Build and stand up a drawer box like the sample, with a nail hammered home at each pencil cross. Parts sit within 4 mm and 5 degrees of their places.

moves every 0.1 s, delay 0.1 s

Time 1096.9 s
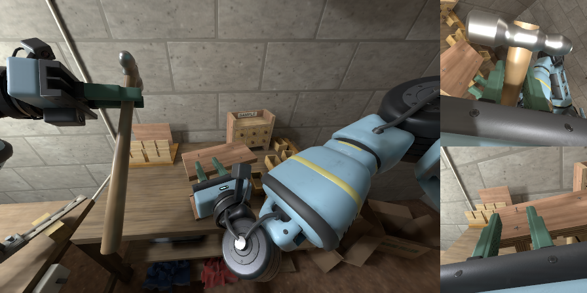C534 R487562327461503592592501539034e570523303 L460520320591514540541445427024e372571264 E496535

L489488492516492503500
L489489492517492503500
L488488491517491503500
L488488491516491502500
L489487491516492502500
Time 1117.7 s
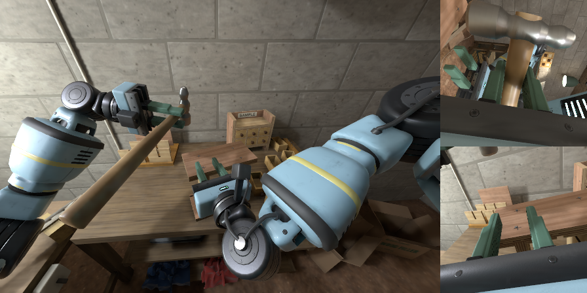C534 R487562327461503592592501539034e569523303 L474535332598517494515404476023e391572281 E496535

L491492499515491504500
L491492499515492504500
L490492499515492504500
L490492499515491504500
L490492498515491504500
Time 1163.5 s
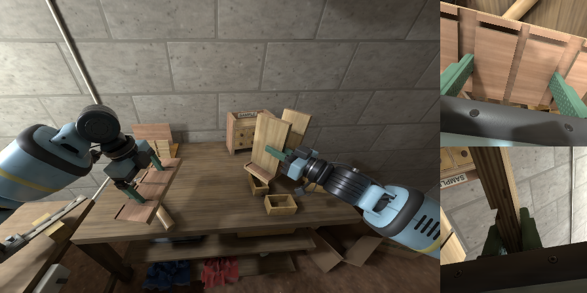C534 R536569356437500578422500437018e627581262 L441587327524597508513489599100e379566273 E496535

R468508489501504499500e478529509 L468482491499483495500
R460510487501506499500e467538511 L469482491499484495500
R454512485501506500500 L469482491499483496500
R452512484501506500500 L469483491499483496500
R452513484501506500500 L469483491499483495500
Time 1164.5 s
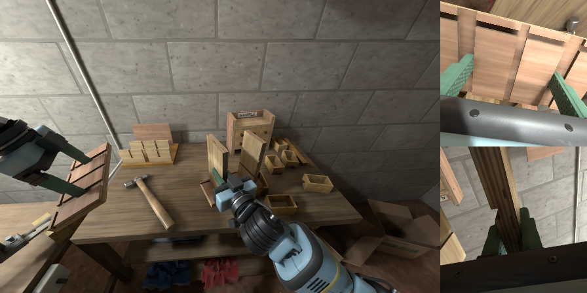C534 R489584341457501590410500457018e577618265 L408568318530592524450494586100e359557247 E496535

R469520489501504500500e466513487 L471483492499485495500
R482525493501502499500e484509486 L475486493500486497500
R493524496 L480488494500489498500
R499517498 L485491495499492498500
R501509500 L491494497499495498500
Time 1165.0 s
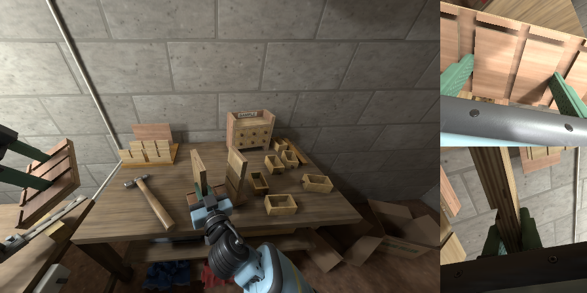C534 R480596338461500592408500461018e567624258 L395561314530591529431499572100e355553238 E496535

R500502500
R500500500
hold
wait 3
L501500500
hold
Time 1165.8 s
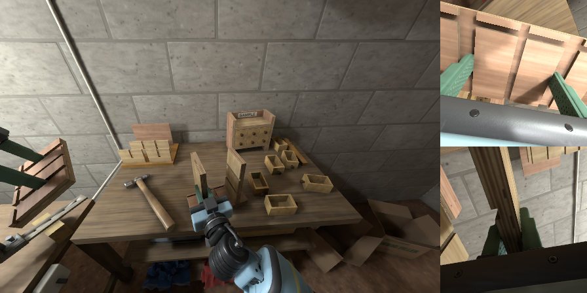C534 R480597338461500592408500461018e568624258 L394561314530591530429500571100e355553237 E496535

hold
L500499499
hold
R501500501501501498500
R503502504502502496500
R503502504
R502500502502501498500
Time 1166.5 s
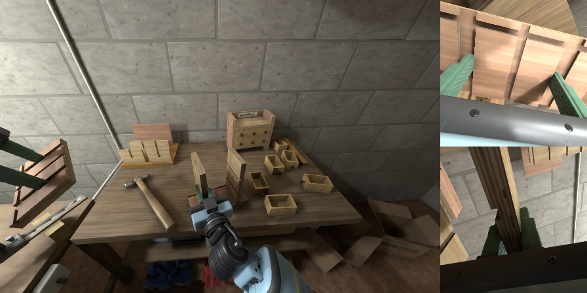C534 R481598339463501593407503463018e568624258 L394561314530591530430500571100e355553237 E496535

hold
hold
hold
R500501500
R500503500
R500504500
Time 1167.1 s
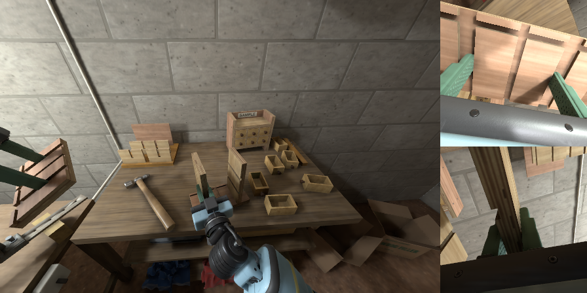C534 R481598339463500593407504463018e567624258 L394561314530591530429500571100e355553237 E496535

R500505500
R500499500
hold
hold
hold
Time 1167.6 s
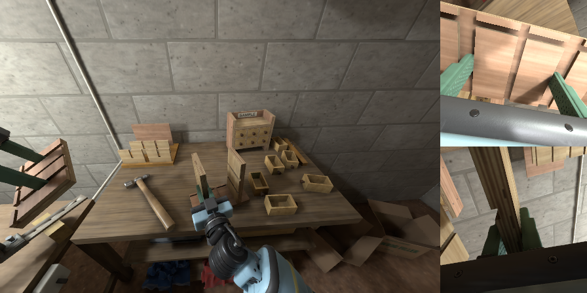C534 R481598339463500593407504463018e567624257 L394561314530591530429500571100e355553237 E496535

hold
hold
R500500500499500500526
hold
hold
hold
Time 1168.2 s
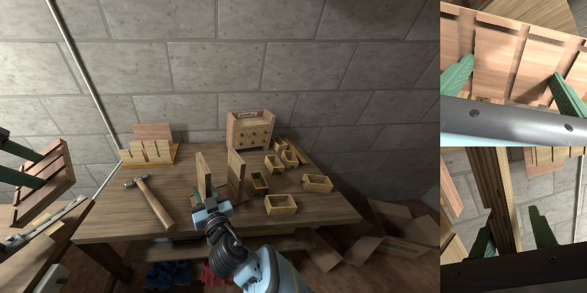C534 R481598339463501593407504463044e567624258 L394561314530591530429500571100e355553237 E496535

hold
hold
hold
hold
L505498502503502501500
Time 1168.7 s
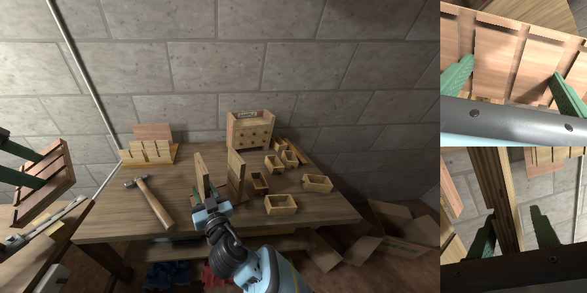C534 R481598339463501593407504463044e567624258 L394561314530591530429500571100e355553237 E496535

L510496504507504502500
L515494506511506503500
L519493508513507504500
L521493509515508504500
L523493509516508504500
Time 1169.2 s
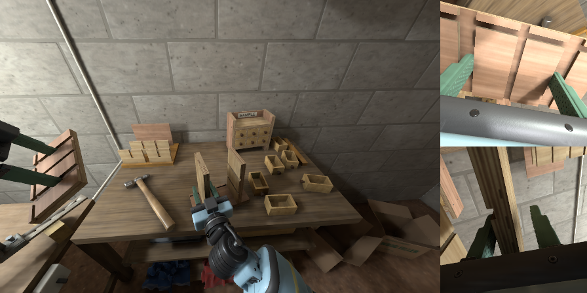C534 R481598339463501593407504463044e567624258 L403559318529585544439481577100e355554238 E496535

L523493509516508504500
R501500498 L523492510516509504500
R504500490 L522493510516509504500
R508500481 L522493509516509504500
R510499475 L523492509516509505500
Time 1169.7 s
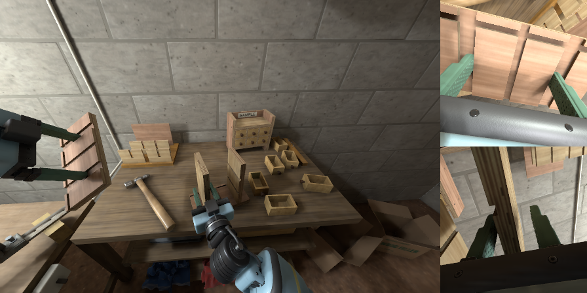C534 R483598334463501593407504463044e569625255 L416555324531570564456451575100e356556239 E496535

R511499473e514504484 L523492509516508505500
R512497467500499500500e516504482 L523493510516508504500
R512491465499498501500e516503482 L522493510516509504500
R502474477498494502500e508497503 L522493509515509504500
R491457493496489502500e499489530 L523493509516508504500
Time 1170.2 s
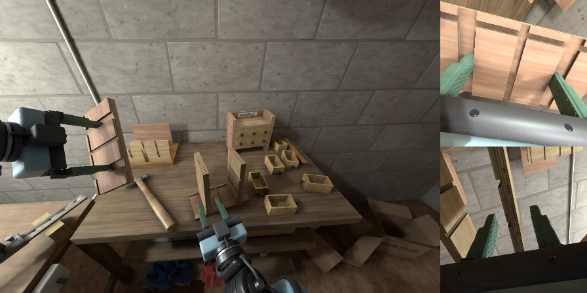C534 R487593320459502591409502459044e576626249 L427551329537554576471429564100e357560243 E496535

R485449503495487502500e492484546 L522494511516508504500
R483448505495486503500e488479551 L522494511516509505500
R481450508495486503500e488474552 L522493510516509505500
R479452511495485502500 L523493509516509504500
R477454515495484502500 L522493509516508504500
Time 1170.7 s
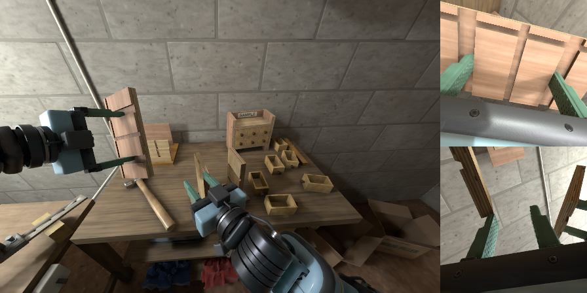C534 R478566323437507577423494437044e570613275 L440548334546533582487411544100e361566248 E496535

R477457516495485502500 L521494510515508504500
R479460515495486502500 L519494509514508504500
R482465514496488502500 L517494508512507503500
R486472511497490502500 L513495505510505503500
R490480507497492501500 L510497504508503502500
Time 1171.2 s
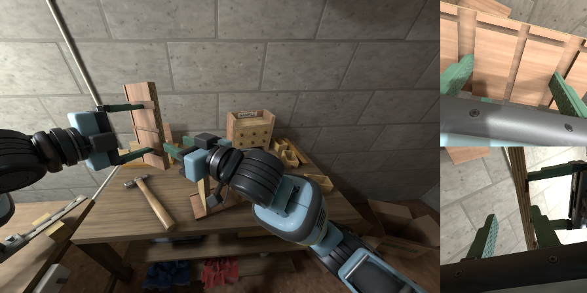C534 R467545331419510558441485420044e565596292 L450545339556517581499402520100e365571253 E496535

R495488504 L505498502
R498496501 L502499501501501500500
hold
L500499499
hold
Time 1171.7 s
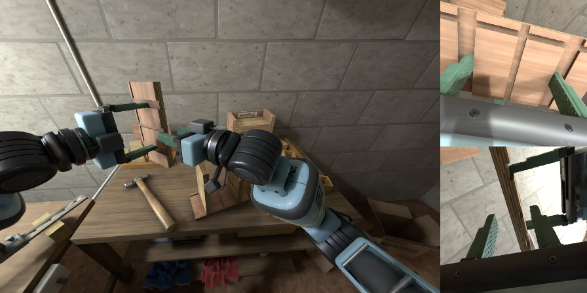C534 R466543331418511556443485419044e564593294 L451545340557515581500402519100e365571254 E496535

hold
R500501500
hold
R500501500
hold
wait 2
